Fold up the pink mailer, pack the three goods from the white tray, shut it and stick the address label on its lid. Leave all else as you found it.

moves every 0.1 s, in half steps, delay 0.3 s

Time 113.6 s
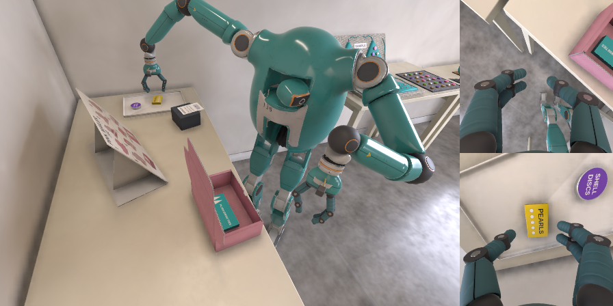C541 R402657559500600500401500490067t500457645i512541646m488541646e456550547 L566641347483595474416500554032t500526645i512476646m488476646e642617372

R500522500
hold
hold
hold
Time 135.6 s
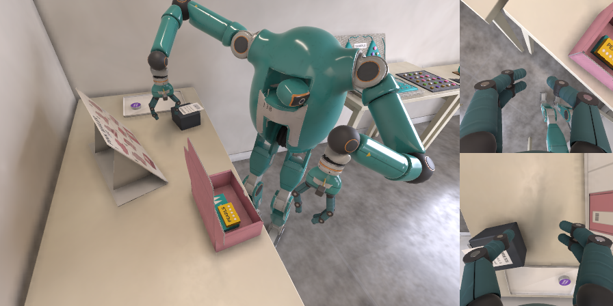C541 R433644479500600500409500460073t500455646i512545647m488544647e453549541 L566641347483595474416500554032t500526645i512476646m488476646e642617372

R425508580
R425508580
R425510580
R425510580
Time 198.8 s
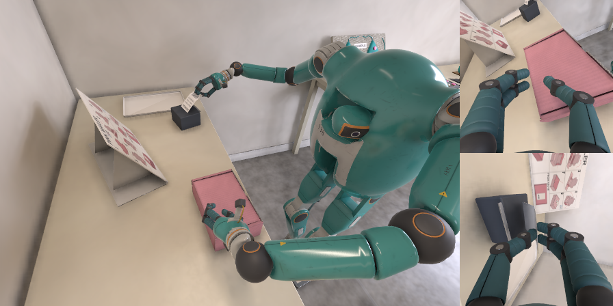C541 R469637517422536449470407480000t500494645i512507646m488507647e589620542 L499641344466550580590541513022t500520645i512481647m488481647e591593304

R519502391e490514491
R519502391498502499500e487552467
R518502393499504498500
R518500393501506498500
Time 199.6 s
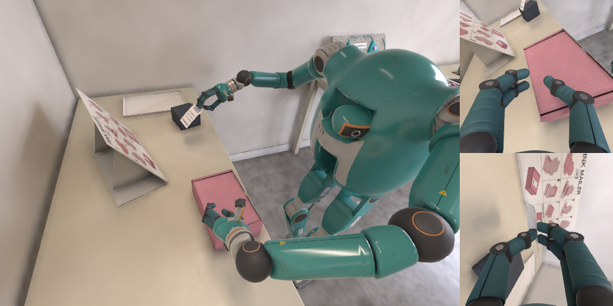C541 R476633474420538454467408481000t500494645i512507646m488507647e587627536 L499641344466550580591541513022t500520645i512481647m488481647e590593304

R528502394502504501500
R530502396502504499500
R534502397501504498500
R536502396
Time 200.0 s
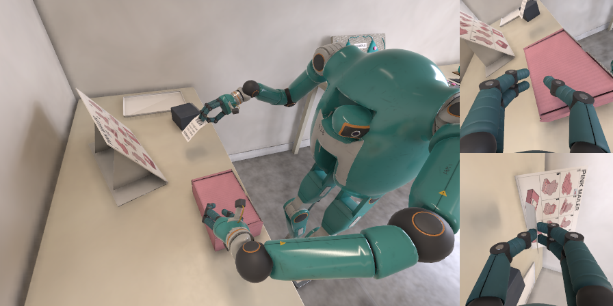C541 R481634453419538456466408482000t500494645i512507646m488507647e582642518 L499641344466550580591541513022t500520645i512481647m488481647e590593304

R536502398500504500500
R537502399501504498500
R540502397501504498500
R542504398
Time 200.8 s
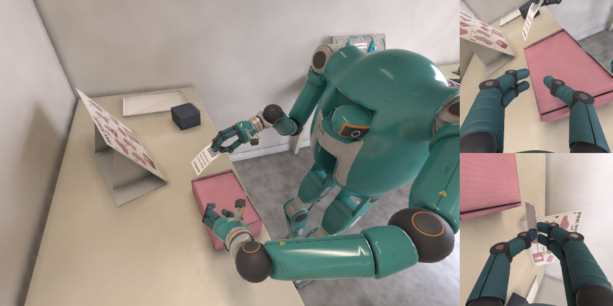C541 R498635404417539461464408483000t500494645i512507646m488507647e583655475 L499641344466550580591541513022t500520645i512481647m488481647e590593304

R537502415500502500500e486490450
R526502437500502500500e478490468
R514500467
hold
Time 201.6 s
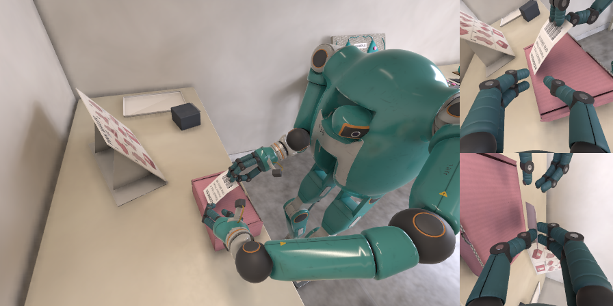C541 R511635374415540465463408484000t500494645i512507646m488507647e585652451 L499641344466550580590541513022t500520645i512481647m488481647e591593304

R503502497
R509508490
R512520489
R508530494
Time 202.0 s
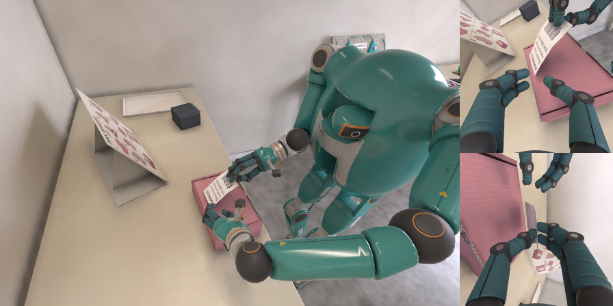C541 R510635374415540465463408484000t500494645i512507646m488506647e585652452 L499641344466550580591541513022t500520645i512481647m488481647e591593304

R506532500
R510532503
R511532504501500498500 L494502513
R515532507502500494500 L484508537
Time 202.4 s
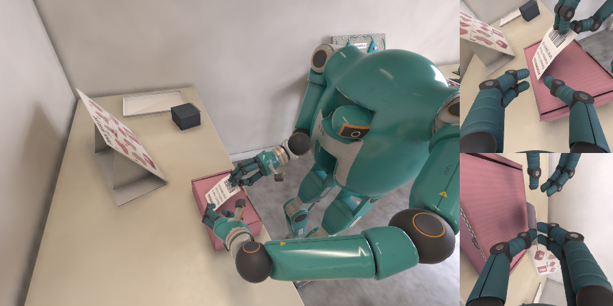C541 R512639372415540465463408484000t500494645i512507646m488506647e587653452 L499641344466550580591541513022t500520645i512481647m488481647e591593304

R513526506504500493500 L475516561
R511522505505500491500 L471522575498498501500
R508516502502498492500 L474528565
L484532537500500500500
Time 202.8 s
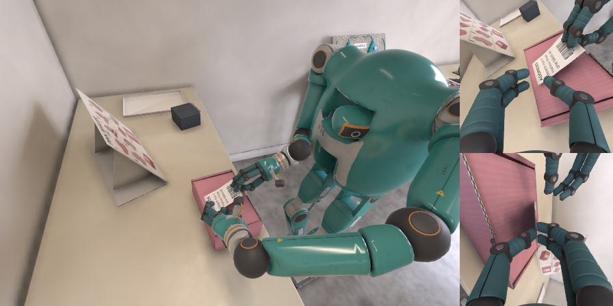C541 R515646373416542465461409484000t500494645i512507646m488506647e590654455 L498642348466549580591540513022t500520645i512481647m488481647e589594305

L494534513
L499530504
L499524502
L500522500
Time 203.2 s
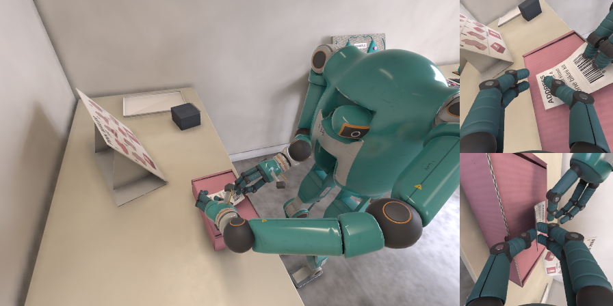C541 R517650374419546465457411482000t500494645i512507646m488506647e592654456 L493647360466550579590541513022t500520645i512481647m488481647e583597313

L499528498
L497530497t500504502
L497530495
Lt500508504
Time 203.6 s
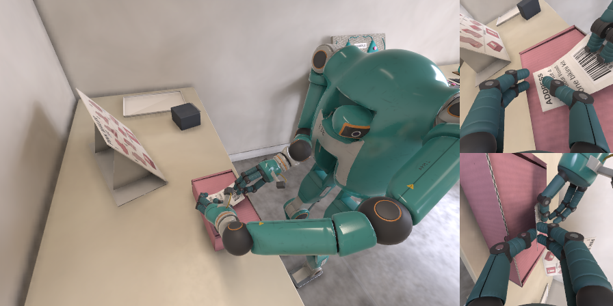C541 R517650374418546465458411481000t500494645i512507646m488506647e591654455 L492651362466549580590541513019t500517644i512481647m488481647e583600315

Lt500509504
Lt500511505
Lt500512505
Rt500506497i500496498m500494497 Lt500513505
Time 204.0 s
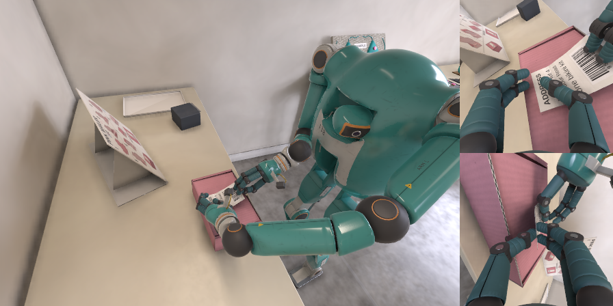C541 R517650374418546465457411481000t500494645i512507646m488506647e591654456 L493652362467548581591540513016t500514643i512481647m488481647e582601316

Rt500499500i500499500m500499500 Lt500514505
Rt500498500i500502500m500502500 Lt500515505
Rt500497500i500503500m500503500 Lt500516505
Rt500497500i500505500m500504500 Lt500517505
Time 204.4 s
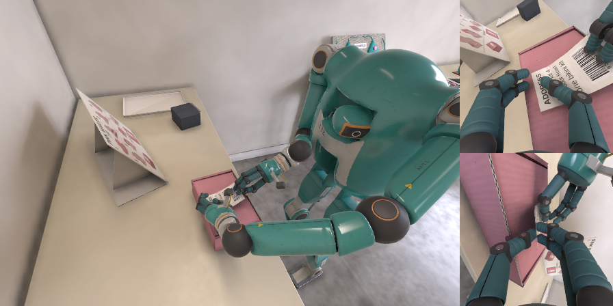C541 R517650374418547466457411481000t500494645i512507646m488507647e591654456 L493652362467548581591540513017t500515644i512481647m488481647e582600316

Rt500493499i500508500m500508499 Lt500518505
Rt500493499i500505500 Lt500518505
Rt500494499m500504500 Lt500519505
R498498499t500497499
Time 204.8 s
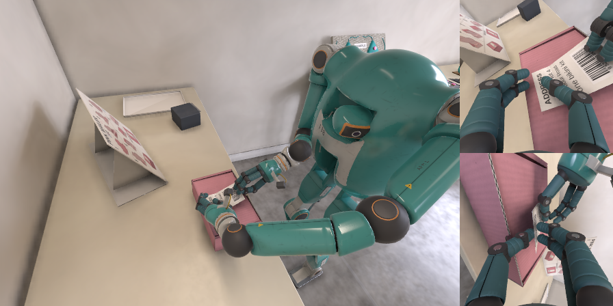C541 R517650374418547465457411481003t500490646i512509646m488509647e592654456 L492652361467548581591540513018t500516644i512481647m488481647e582600316

Lt500520504
R500498500t500501499i500501501e491500503
R502498501t500502499m500500499e485500508 Lt500520504
R504498501t500503499e489500507 Lt500520504
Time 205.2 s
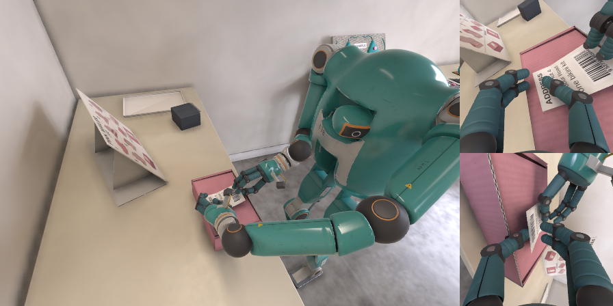C541 R517650374418546465457411481016t500481646i512514646m488515647e591654456 L492651361466548581590540514019t500517645i512481647m488481647e582600316

R506498502e499502504
R507500504t500504499e503502503
R509500505e505502504 L502534499
R513498506t500504499 Lt500518504
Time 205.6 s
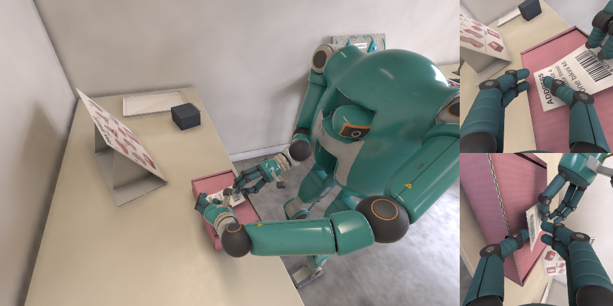C541 R517650374418546465458411481017t500481646i512515647m488515647e589654457 L492651361466548581590540514021t500519645i512481647m488481647e582600316

R517500507
R520498508t500504498
R525496508 Lt500517504
R519498508t500501499 Lt500516504
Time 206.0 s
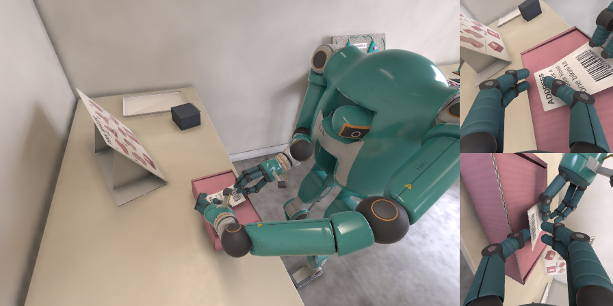C541 R518650374418546465458411482016t500482646i512515647m488515646e590655458 L492651361466548581590540514022t500520645i512481647m488481647e582600316

Rt500499501 Lt500516504
Lt500516504
hold
Lt500515504
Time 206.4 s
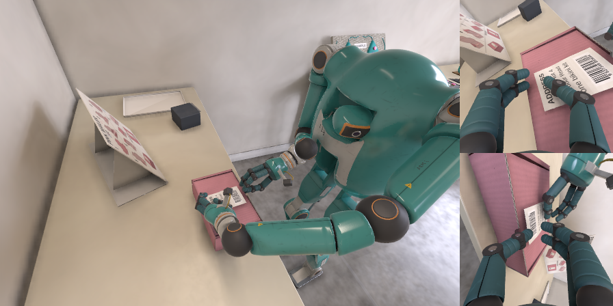C541 R523650376418546465458411482012t500486645i512515647m488515646e593655459 L492651362466548581590540514022t500520645i512481647m488481647e582600316

hold
hold
R494502498 Lt500515504
R492502498 Lt500514504
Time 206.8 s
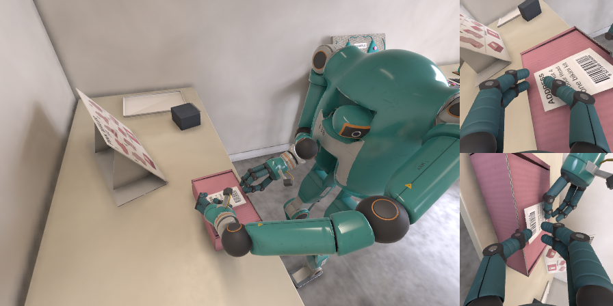C541 R523650376418546465458411482014t500485646i512515647m488515646e593655459 L492651362466548581590540514022t500520645i512481647m488481647e582600316

hold
hold
hold
Lt500514504
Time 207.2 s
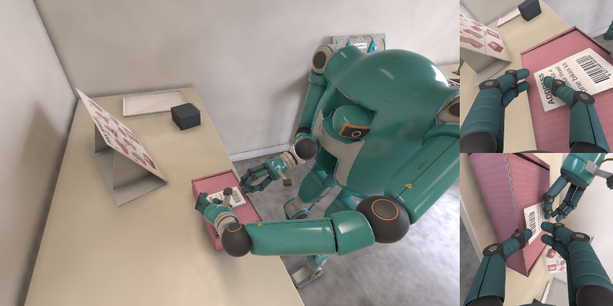C541 R522650376418546465458411482014t500485646i512515647m488515646e593655459 L492651362466548581590540514021t500520645i512481647m488481647e582600316

R502496501t500493500i500506500m500506501 L501528496
R516484509t500485500i500514500m500515501 L501516498
R520470525502500494500t500478500i500522500m500522500 L502498499
R504462549506502487500 L508478502496498499500
R486458565510500482500 L520464510499496496500t500510502
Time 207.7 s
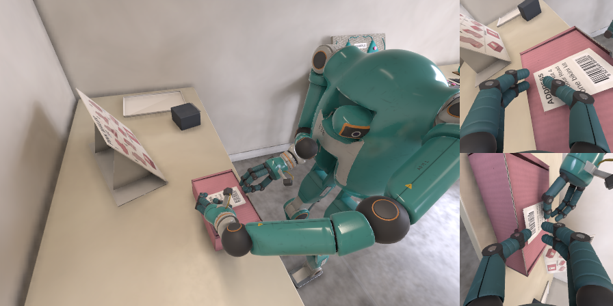C541 R523649377418546465458411482019t500482646i512518647m488517647e593655459 L492651362466548581591540514021t500519645i512481647m488481647e582600316

R474462571511500478500e467494490 L541466517502494492500t500497499
R467468574510500476500 L558482522506492487500t500490498
R465470573510500474500 L562490523507492483500t500490498
R467472567511500476500 L556498521507492485500t500493498e529472467
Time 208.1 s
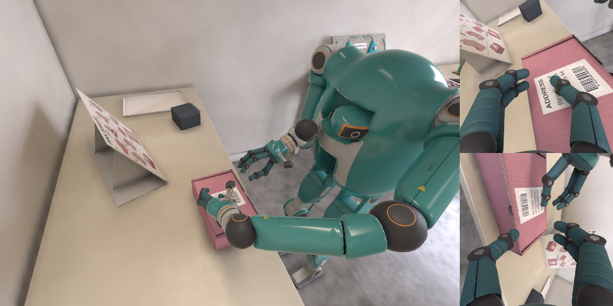C541 R523640388424556468449417478057t500462646i512537647m488537647e593655458 L495645363465550579591538515034t500532648i512481647m488481647e585596310

R470476556510500482500 L540518514505494489500e515480484
R479484540506502487500 L522536509e502498499
R490496520504502493500 L509540505e494508506
L502536501501500498500e493512508
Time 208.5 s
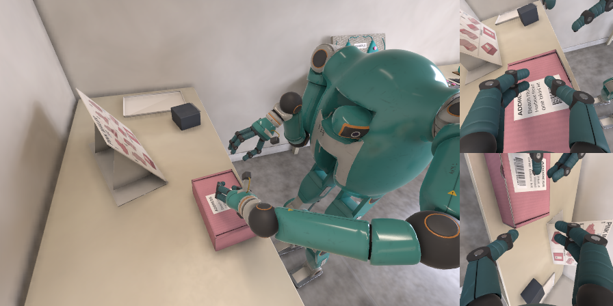C541 R516634402434569472437428472059t500462646i512538647m488538647e583653453 L506643367465550579593529522024t500522646i512481647m488481647e593590300

L500530500e495514509
L502526501
L502524501
L500522500
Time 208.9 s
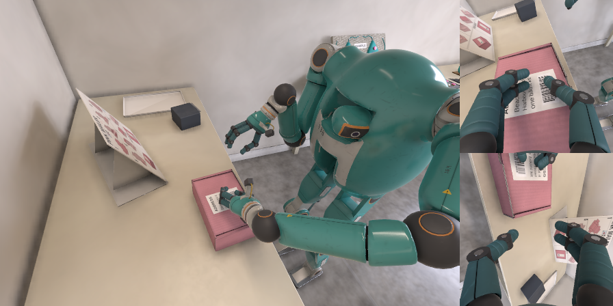C541 R514631407438574474432433471059t500462646i512538647m488538646e578651451 L509650368466550579593526524022t500520645i512481647m488481647e593590301

L500526500
L500530500
hold
hold
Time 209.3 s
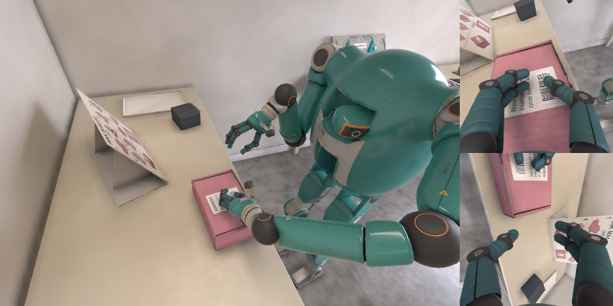C541 R514631407437574474432432471059t500462646i512538647m488538646e578651452 L509652368465549580593527524022t500520645i512481647m488481646e593592302

Lt500501501
hold
L500524500t500510501i500492500m500493501
L500510500t500521501i500484500m500482501
L501492498t500525501i500485500m500479501
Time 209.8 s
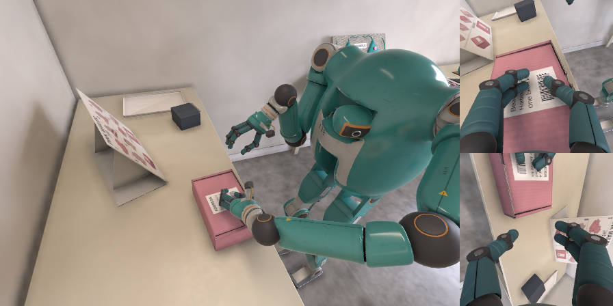C541 R514632407438574474432433471059t500462646i512538647m488538646e578651452 L509653369465549580593527524022t500520645i512481647m488480646e593593302

L504468493t500527501m500483500
L512450483t500520499m500496499e510448482
L522444463t500501500i500498500m500502500e525444472
L533454445t500493500
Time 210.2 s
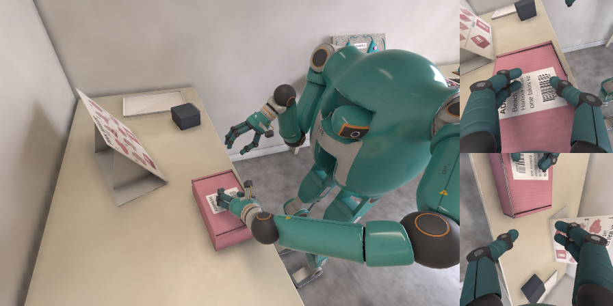C541 R513632407438574474432433471059t500462646i512538647m488538646e578651452 L509651368466550580594526524053t500536646i512467647m488464647e593591301

L541464433t500490501m500502500
L543466427
L543468427
L541470435
